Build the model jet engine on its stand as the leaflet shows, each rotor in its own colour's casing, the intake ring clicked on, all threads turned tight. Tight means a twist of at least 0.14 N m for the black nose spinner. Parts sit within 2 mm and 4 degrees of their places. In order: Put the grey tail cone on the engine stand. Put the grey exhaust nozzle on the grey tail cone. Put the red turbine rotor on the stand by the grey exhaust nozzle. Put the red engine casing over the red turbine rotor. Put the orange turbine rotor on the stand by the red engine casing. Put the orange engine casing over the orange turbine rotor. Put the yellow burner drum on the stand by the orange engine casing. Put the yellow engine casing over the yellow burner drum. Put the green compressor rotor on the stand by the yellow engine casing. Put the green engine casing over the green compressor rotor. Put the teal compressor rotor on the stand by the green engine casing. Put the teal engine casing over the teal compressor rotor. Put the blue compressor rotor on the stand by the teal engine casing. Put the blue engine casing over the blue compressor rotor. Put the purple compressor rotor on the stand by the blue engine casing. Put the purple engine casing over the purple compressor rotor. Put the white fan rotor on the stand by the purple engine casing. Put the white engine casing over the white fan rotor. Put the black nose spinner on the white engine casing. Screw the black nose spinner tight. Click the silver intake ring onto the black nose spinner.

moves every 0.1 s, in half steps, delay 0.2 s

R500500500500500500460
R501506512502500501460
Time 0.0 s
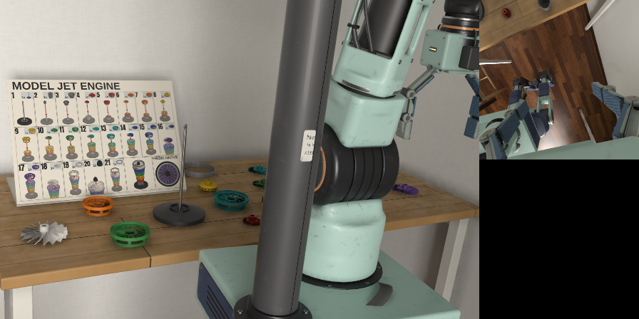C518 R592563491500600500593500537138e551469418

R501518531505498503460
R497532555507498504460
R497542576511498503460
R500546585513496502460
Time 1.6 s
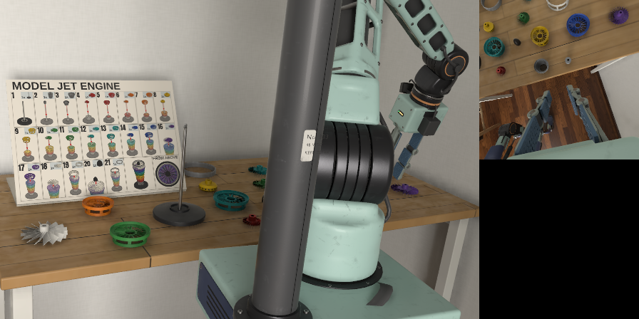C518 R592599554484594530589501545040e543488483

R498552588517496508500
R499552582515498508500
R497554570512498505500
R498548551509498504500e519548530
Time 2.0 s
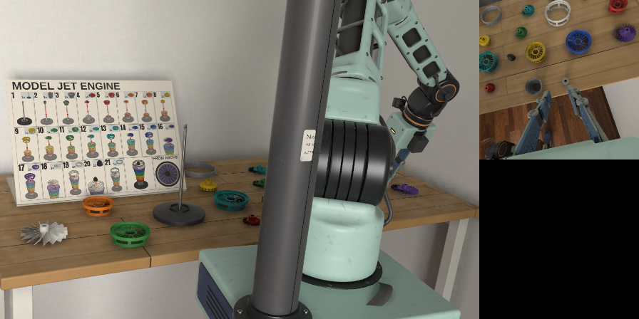C518 R592611573478590539587501548040e551500494

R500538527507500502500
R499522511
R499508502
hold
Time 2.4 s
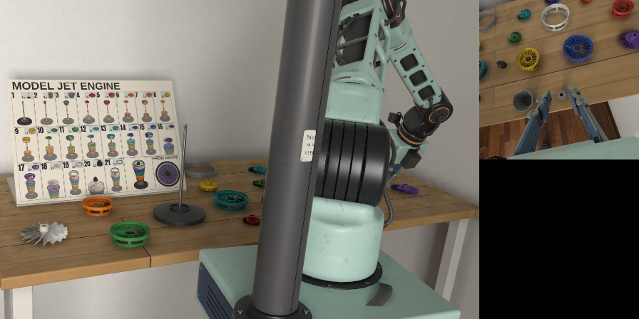C518 R591621582475587543587501549040e556511501

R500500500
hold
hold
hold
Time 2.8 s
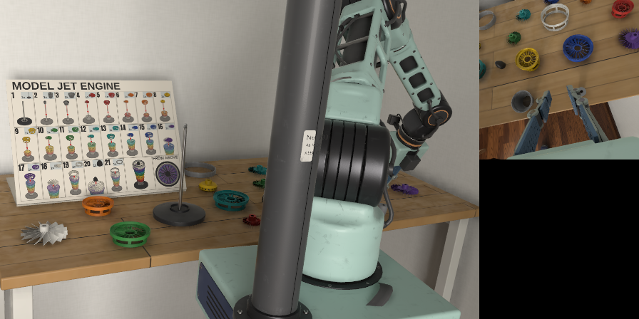C518 R591621582475587543587500549040e556511501

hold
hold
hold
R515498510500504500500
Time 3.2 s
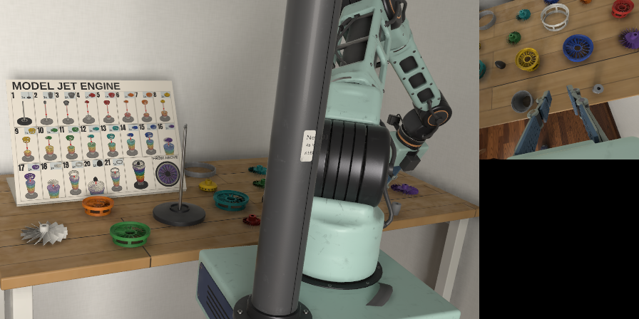C518 R591621582475587543587500549040e556511501

R535498519500508500500
R554500528500514500500
R569502536500518500500
R567500537502518499500
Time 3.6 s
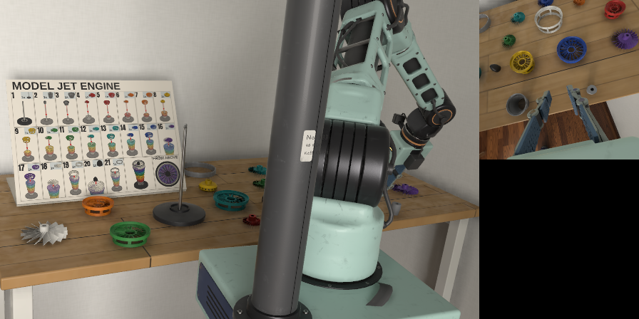C518 R596621585477587544589500545040e557513502

R559500533502516499500
R545500526502512499500
R530502516502508499500
R517502508
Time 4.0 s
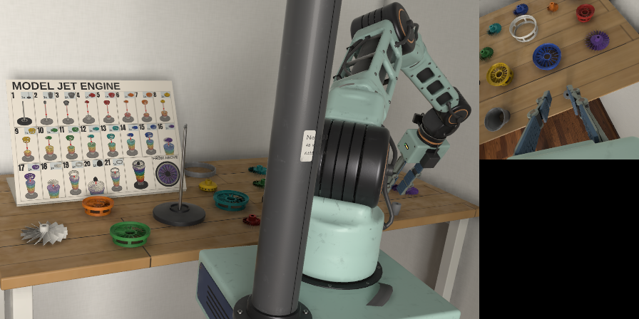C518 R610621592483587547594500534040e564522505

hold
hold
hold
R498514501e495510506
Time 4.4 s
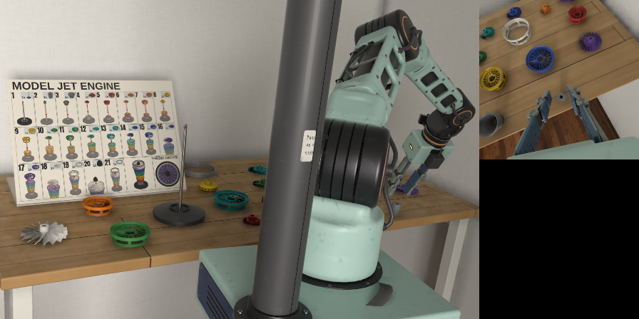C518 R613622594484587548595500531040e567525505

R498528501
R500532500
R502528499
R500526500
